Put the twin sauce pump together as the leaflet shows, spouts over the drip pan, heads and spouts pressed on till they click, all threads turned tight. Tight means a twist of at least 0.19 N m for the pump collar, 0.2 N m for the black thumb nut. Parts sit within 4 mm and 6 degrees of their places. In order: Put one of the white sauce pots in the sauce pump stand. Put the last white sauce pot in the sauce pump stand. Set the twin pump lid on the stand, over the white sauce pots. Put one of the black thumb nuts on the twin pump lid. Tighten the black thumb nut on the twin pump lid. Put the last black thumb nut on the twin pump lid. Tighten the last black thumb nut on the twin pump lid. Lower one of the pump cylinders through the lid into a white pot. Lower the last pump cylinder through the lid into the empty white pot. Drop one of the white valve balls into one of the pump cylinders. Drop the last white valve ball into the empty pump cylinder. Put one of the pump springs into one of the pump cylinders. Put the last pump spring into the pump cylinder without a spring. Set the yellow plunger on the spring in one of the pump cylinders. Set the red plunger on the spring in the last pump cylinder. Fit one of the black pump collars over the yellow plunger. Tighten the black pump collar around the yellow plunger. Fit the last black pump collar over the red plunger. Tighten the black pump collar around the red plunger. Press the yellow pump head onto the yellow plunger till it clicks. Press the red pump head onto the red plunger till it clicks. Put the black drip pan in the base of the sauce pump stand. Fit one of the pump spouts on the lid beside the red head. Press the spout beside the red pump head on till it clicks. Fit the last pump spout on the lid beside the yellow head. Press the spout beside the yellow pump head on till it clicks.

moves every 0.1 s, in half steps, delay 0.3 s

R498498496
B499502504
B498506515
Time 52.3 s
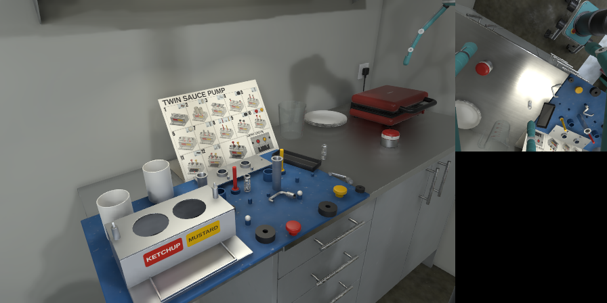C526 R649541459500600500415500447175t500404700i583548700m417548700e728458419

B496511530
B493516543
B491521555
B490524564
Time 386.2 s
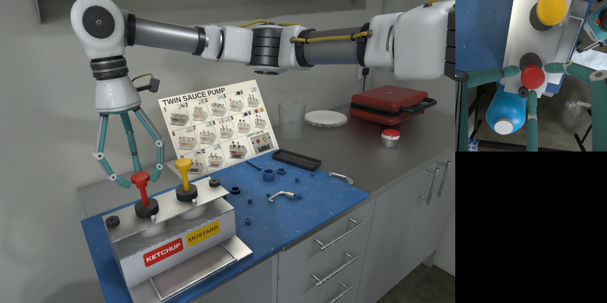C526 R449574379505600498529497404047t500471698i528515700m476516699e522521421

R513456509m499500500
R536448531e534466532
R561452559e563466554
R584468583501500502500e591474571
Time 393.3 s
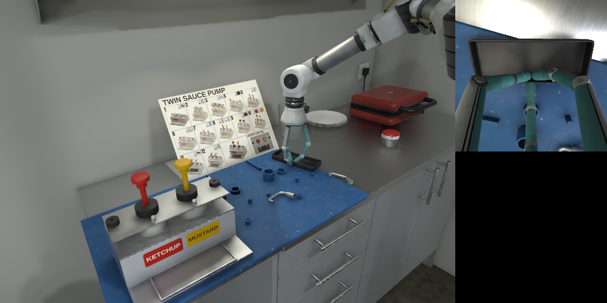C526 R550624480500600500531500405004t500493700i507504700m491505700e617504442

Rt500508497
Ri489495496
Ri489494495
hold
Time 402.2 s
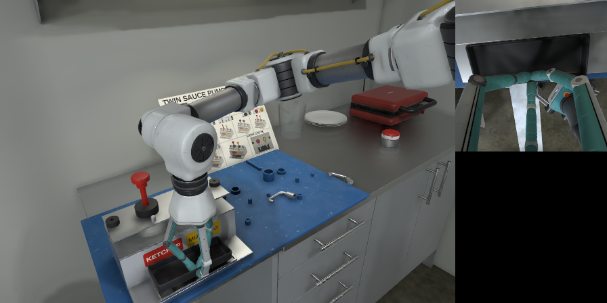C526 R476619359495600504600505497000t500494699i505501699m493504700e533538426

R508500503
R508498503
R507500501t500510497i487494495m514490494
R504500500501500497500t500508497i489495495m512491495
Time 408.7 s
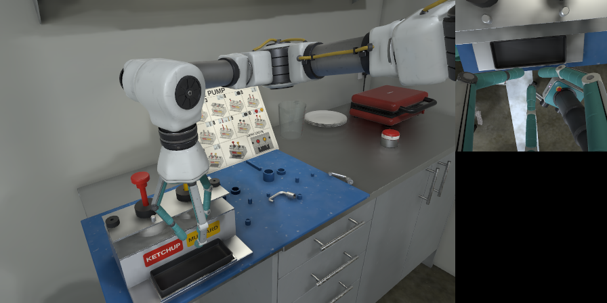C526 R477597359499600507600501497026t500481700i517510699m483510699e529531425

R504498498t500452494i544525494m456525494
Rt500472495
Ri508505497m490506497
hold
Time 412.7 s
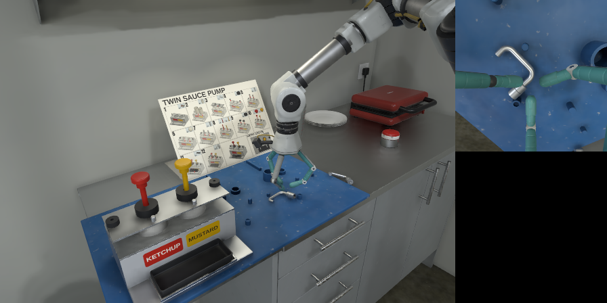C526 R535627435500600500553500585025t500481667i516509667m483509668e605499444

R501522497
R501526497
R501524497
R501516497
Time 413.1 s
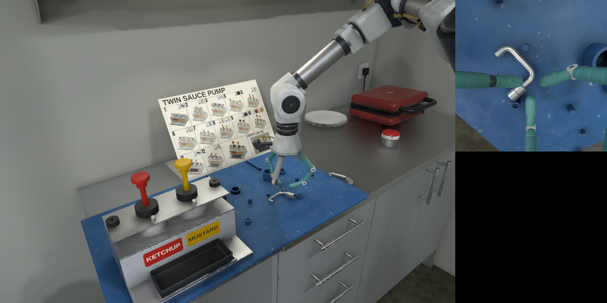C526 R535629435500600500551500586025t500481667i516509667m483509668e604499445

R501508497
hold
hold
hold
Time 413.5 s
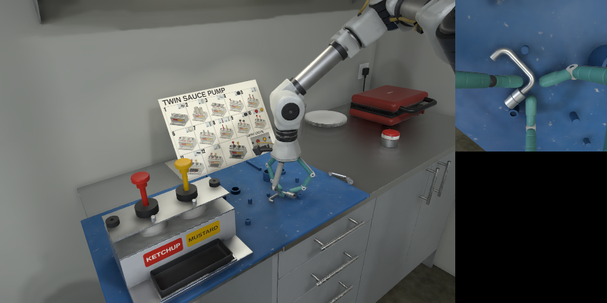C526 R535633435500600500550500586025t500481667i516509667m483509668e602501445

Rt500502500i498499500m503499500
Rt500505500i496498500m504498500
Ri496498500m504498500
Rt500505500i496497500m504497500
Rt500505500i496497500m504497500
Rt500505500i496497500m504497500
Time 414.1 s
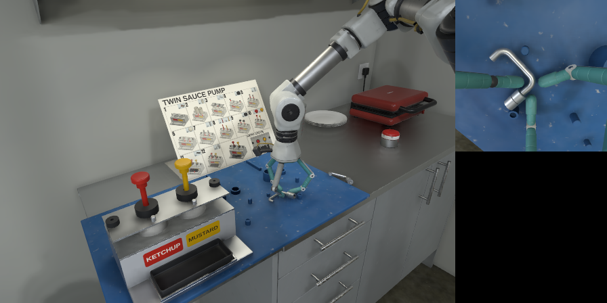C526 R535633435500600500550500586020t500484667i515508667m486508667e602501445

Rt500499500i501500500m504498500
Rt500502499i498499499m502499499
R501500497t500505496i494496496m504497496
Rt500509495i491495495m507496495
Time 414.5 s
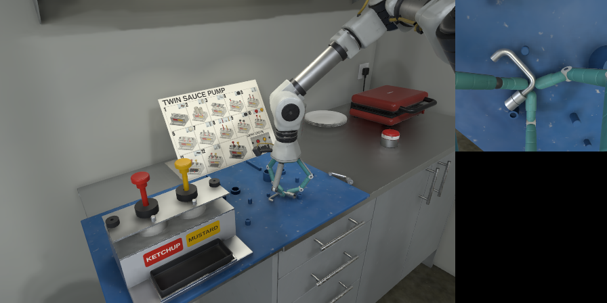C526 R535633435500600500550500586010t500489668i511506668m490506668e602501445

Rt500506497i493495496m505497497
hold
Rm503496498
R501500497
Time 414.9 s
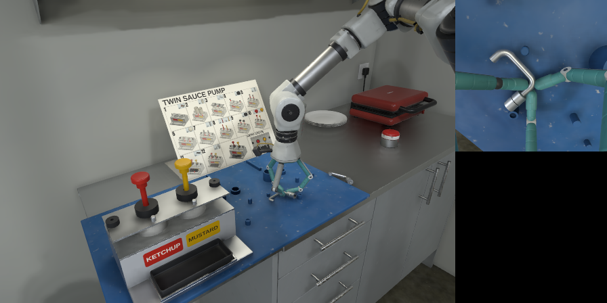C526 R535633435500600500550500586008t500489666i509506667m492505666e601501445

hold
hold
R501500497
Rt500506497i493494495m504495497
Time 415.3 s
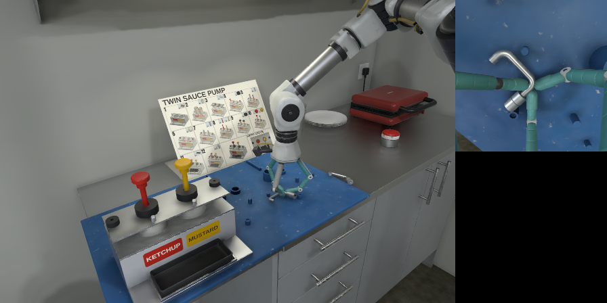C526 R535633435500600500550500586007t500490667i509506667m493505666e601501445

Rt500507497i493493495m505494497
Rt500507496i492493494m506494496
hold
Rm505494497
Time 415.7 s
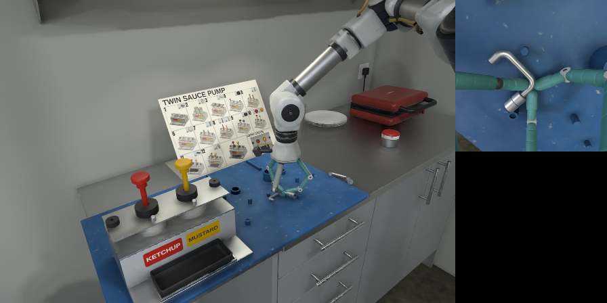C526 R535634435500600500550500586007t500490666i509506667m493505666e601501445

Rt500507497
hold
hold
R501496497
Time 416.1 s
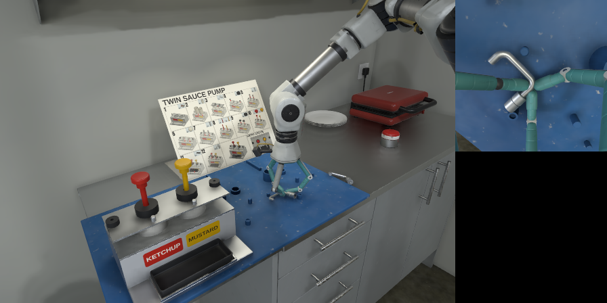C526 R535634435500600500550500586006t500490666i509506667m493505666e601501445

R501492497
R501486497t500506497i494493495m503495497
R501478497t500505498i495494496m502496498
R500468496
R500460496
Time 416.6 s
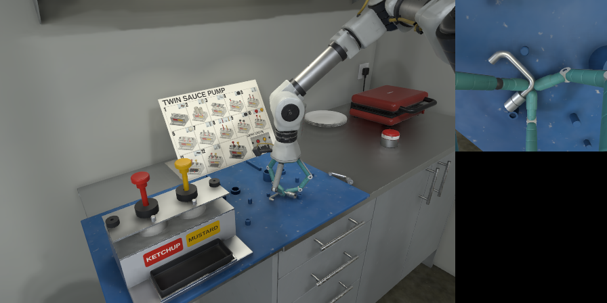C526 R535633435500600500550500586006t500490666i509506667m493505666e601501445

R503464496t500506497
R501472497
R501484497
hold
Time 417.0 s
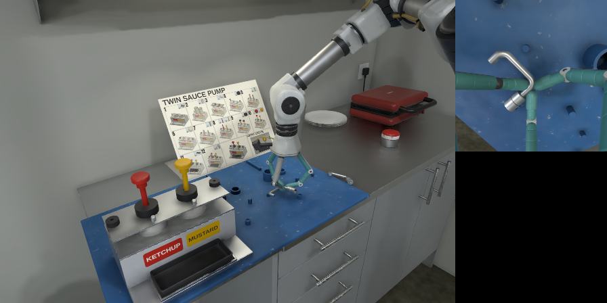C526 R535628435500600500550500586007t500489667i509506667m493505666e604499445

hold
hold
R501492497m501495499
R498486496
R494476492
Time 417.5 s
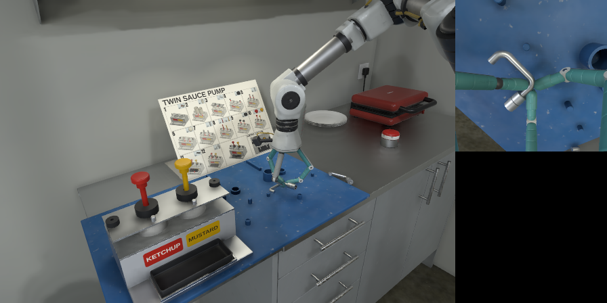C526 R535625435500600500550500586007t500489667i509506667m493505666e605498444

R490470489
R487462487
R482454482
R473436473
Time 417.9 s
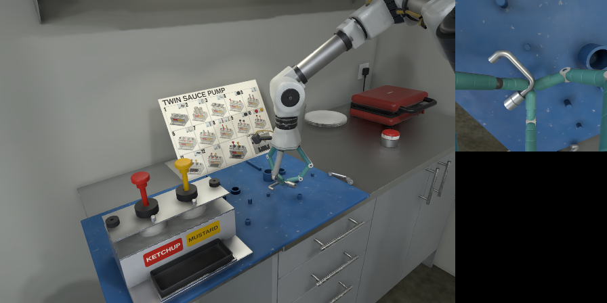C526 R534623435500600500550500586007t500489667i509506667m492504667e606497444

R464420464496500497500
R458408452480504487500
R458404438461508475500
R460402428444510468500
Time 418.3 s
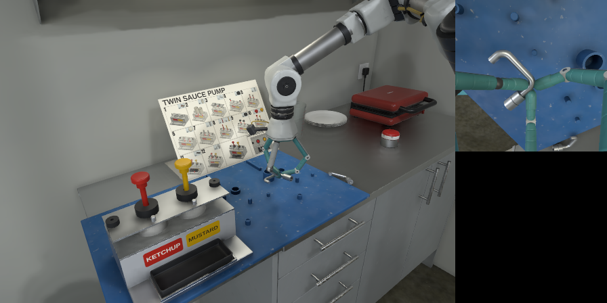C526 R530614431500600500550500586007t500489667i509506667m492504667e607496444

R468402427435510468500t500507496i494493495m504495497
R476400429429510470500t500508495i494492494m505495496
R483400435427510474500i493492494m505494496
R484402441426510477500t500507497
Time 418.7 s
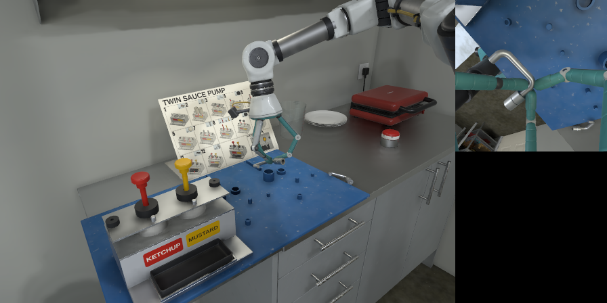C526 R523596419514596475556514582007t500489667i509506667m492504667e600500445

R487408446426512477500
R485416447427512478500
R484424445428514478500
R481434445428516478500
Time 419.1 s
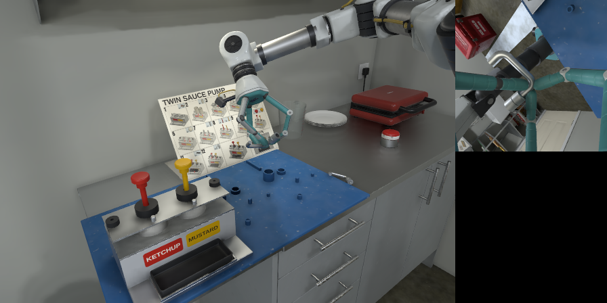C526 R520576405525571434564539566007t500489666i509505667m493504666e592506447

R480444443428516476500
R480452443428516476500
R483458444428516476500
R488464448428516473500t500507497i494493495m503495498
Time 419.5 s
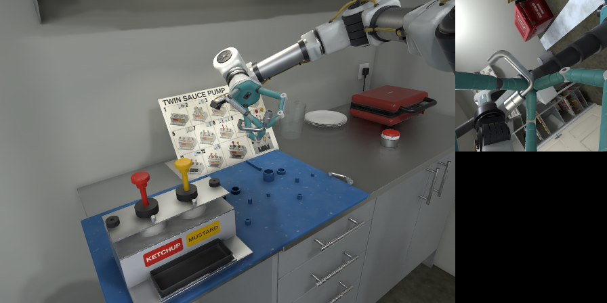C526 R517560393525531408575553539007t500489667i509505667m493504666e586510447

R490468453430514472500t500507496i493492494m504494497
R493470459430512472500
R495470462428510473500t500506497i495493495m502495498
R500472469427508474500
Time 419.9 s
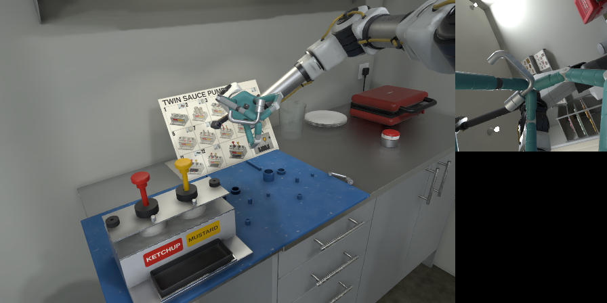C526 R513550384517484403586551507007t500489667i509505667m493504667e581516447

R503474474428506476500e466546490
R506476481428502478500
R506476486430500481500
R508482489441498485500
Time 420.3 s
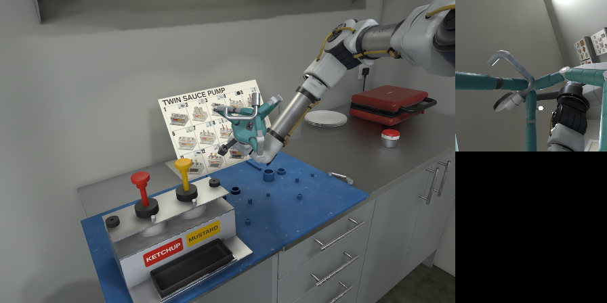C526 R511542379505441420593533482007t500489667i509505667m492504667e577523446

R508488494453496490500
R509490496462496495500e491546487
R506492495465496497500e508560485
R506492495463496498500e522572482
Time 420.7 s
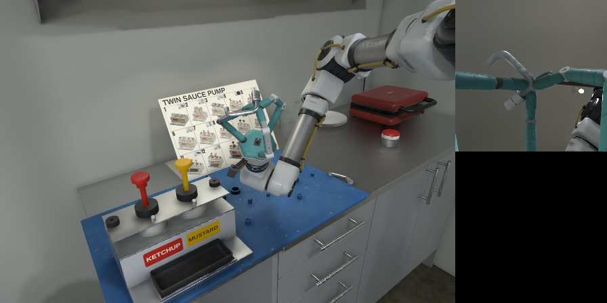C526 R511536379497413450595512473007t500489667i509505667m492504667e571532444

R507496496459496498500e527588473
R506498499454494498500e528594466
R502506495448494499500e525610452
R493516490440492501500e518632428
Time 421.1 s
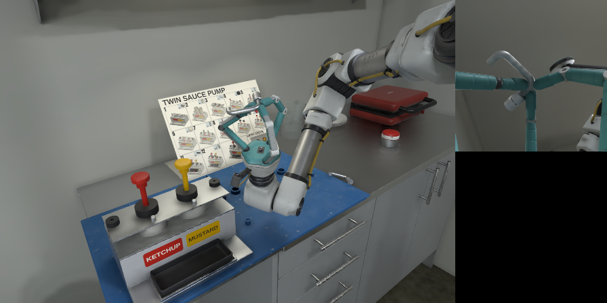C526 R511535380496404472596504474007t500489667i509505667m492504667e571543441

R479530479431492501500t500507497i493493494m503494497e510656394
R460544469427492501500t500508497e504666360
R442558460426492499500e498662329
R424568455429490497500e491642308
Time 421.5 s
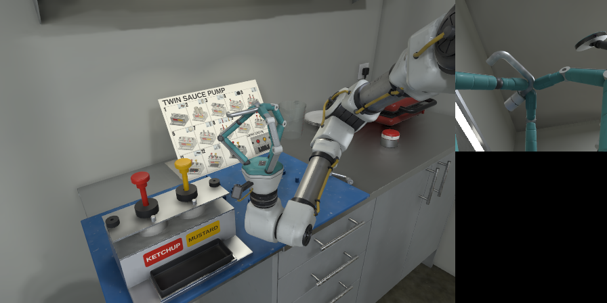C526 R511536381497400506597495478007t500489667i509505667m492504667e575563432

R412574454431490496500e486616297
R404574456435490495500e480588293
R400572465436492496500e473560294
R395568478434494497500e465534300
